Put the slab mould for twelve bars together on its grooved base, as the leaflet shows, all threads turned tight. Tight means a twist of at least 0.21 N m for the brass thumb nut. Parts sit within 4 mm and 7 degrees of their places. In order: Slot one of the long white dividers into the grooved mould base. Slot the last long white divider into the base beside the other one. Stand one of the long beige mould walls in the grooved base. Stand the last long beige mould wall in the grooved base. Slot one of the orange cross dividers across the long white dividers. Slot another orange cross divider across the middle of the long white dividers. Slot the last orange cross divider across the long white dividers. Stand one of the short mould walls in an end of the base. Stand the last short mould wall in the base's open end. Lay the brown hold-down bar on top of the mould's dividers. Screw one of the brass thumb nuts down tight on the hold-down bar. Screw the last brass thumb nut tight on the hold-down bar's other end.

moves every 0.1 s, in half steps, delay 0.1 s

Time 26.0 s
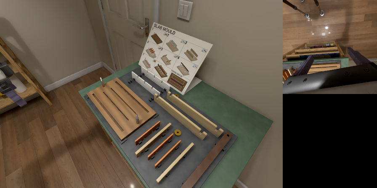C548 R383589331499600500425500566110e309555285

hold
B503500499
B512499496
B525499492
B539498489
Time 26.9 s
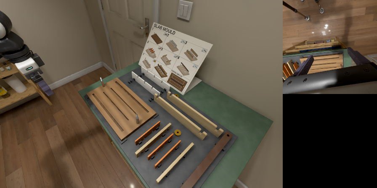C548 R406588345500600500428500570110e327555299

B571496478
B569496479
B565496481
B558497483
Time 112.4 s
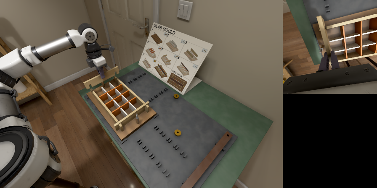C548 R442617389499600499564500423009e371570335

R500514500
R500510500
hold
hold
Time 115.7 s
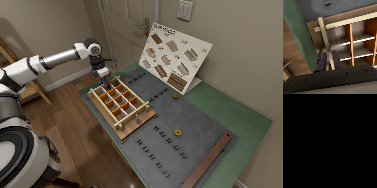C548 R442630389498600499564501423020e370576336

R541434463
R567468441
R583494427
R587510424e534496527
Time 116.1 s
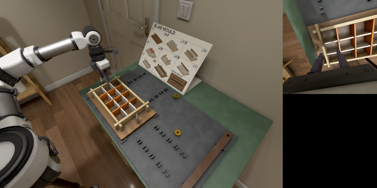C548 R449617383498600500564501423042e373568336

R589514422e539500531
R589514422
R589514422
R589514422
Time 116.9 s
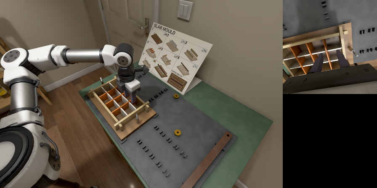C548 R485622351498600500564501424042e395564349

R589514422e597498530
R589514422
R589514422
R589512422
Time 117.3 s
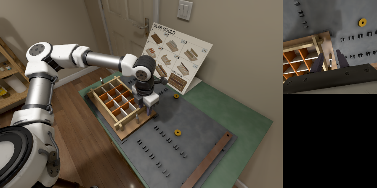C548 R503624335498600500564501424042e415563355

R589512422
R589512422
R589512422
R591512422e616508482
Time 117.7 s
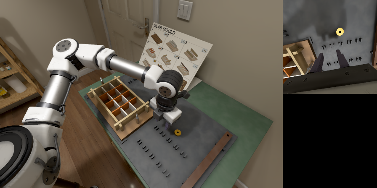C548 R520627319498600500564501424042e438562355

R589514422e616512474
R589514422e613514468
R589512422
R585512425
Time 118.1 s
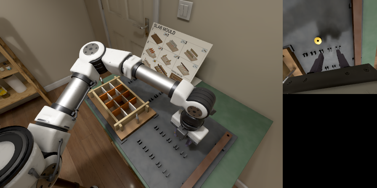C548 R538630303498600501564501424042e462563350

R577512433
R561512447
R543516463
R524520478
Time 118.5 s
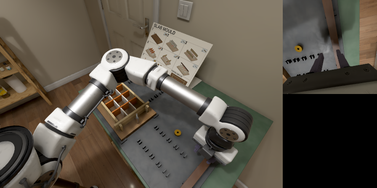C548 R554632289499600501564501423042e480565341

R512520490
R504518496
R502514500
R500508500
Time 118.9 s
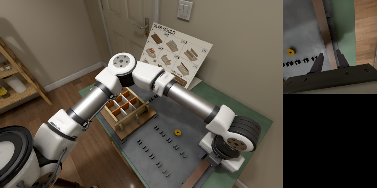C548 R557636286499600501564501424042e484567339

hold
hold
hold
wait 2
R502512500
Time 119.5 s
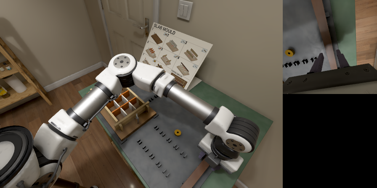C548 R557637286499600501564501423042e484568339

R502524500500500498500
R502530500
R500524500
R500514500
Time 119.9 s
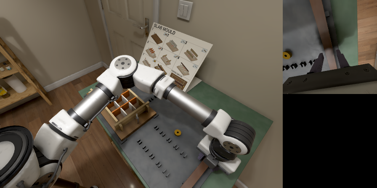C548 R558641287500600501564501423042e484569339

R500506500
hold
R500500500502500500460
R500500500502500500460
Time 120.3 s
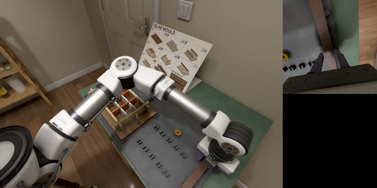C548 R558643287500600501564501423042e484570339

R500500500500502500460
R498500500500500500460
R500500500500500500500
hold
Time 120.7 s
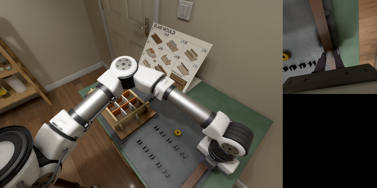C548 R557642287500600501564501423025e484570339

R500500500
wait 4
R500482500
R496460504500502500500
R484434514500508500500
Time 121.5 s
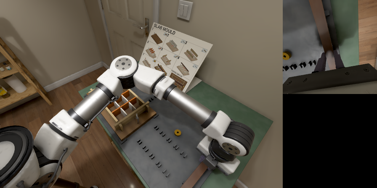C548 R557640287500600501564501423025e484570339

R468422525500516500500
R445430543500526500500
R429450559500534500500
R419468569500538502500
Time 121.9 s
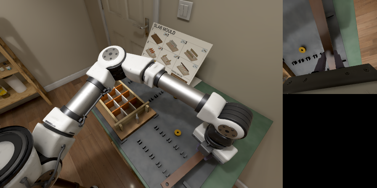C548 R552628291501600501556501417025e476563342

R417476569500540502500
R415480569500540502500
R415482569500540500500e393512536
R415482569500540500500
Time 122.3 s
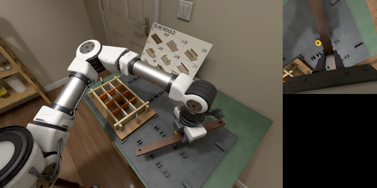C548 R533622307500600501528501404025e457562351

R415482569500540502500
R417482569500540502500
R417482569500540502500
R415482569500540500500
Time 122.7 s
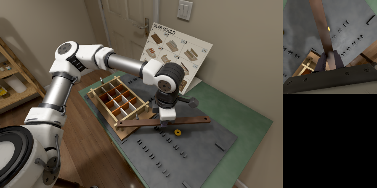C548 R516618321500600500500500400025e435564356

R415480569500540500500
R415480569500540502500
R417482569502540502500e402502480
R417482569500540502500e402490472
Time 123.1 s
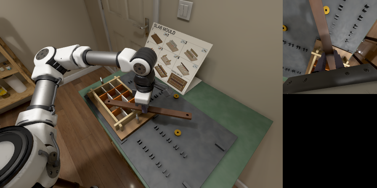C548 R499614334500600500473500404025e414569356

R417480569500540500500e407490466
R417480569500540500500e411482460
R417482569500540500500e419492461
R417482569500540502500e423484457
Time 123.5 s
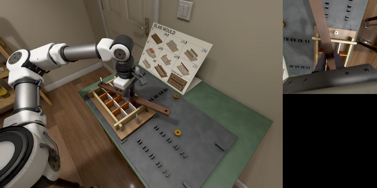C548 R485611347500600500450500413025e395567350

R419488565500540502500e433492459
R429508559502534502500e443502465
R443530545500528500500
R465542529500518500500
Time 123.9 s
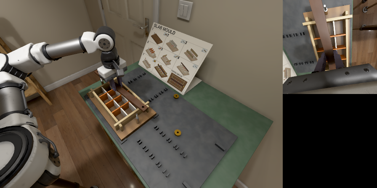C548 R467610361499600500428499431025e381566342

R484540516
R494532504
R498522502500502500500
R500514500500502500500
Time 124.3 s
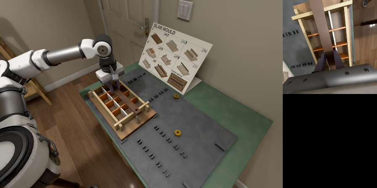C548 R464618364499600500424499435025e377571340

R502510500
hold
R500502500
hold
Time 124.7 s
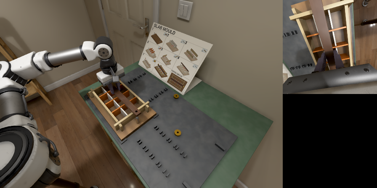C548 R464620364499600500423499436025e377573341

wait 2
R500502498
R500506498
R500510498498500502500
R500512500
R500512500
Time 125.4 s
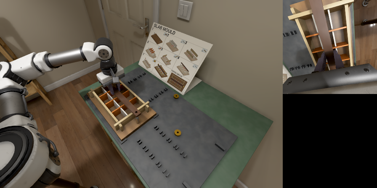C548 R464621364499600499423499436025e377573341

R498512500
R498510498
R500510500
R502510500
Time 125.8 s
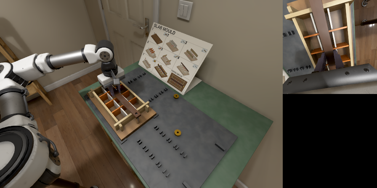C548 R463623364498600499423498436025e377574341

R502510500
R500510500
R500510500
R498510500
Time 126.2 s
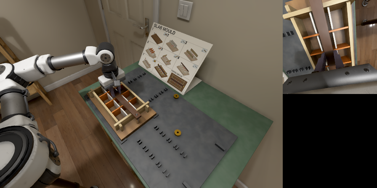C548 R464625364498600499423498436025e377575341

R500510500
R500510500
R500510500
R500510500
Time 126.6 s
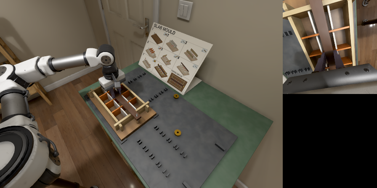C548 R464628364498600499423498436025e377576341

R500508500
hold
hold
R500502500500500500510
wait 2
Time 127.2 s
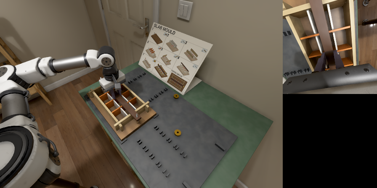C548 R464629364498600499423498436025e376577341

hold
hold
hold
R500494500
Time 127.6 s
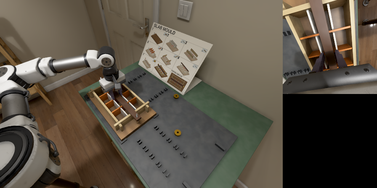C548 R464629364498600499423498436035e376577341

R500480500
R504460498500498500507
R512436492500494500500
R530430481500488500500
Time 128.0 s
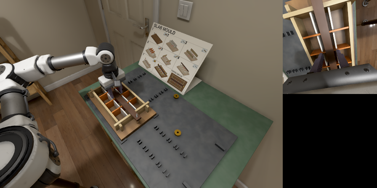C548 R464624363498600499424498435042e377575341

R559446465500476500500
R581476451500468500500
R593500446500462500500
R593512444502462500500
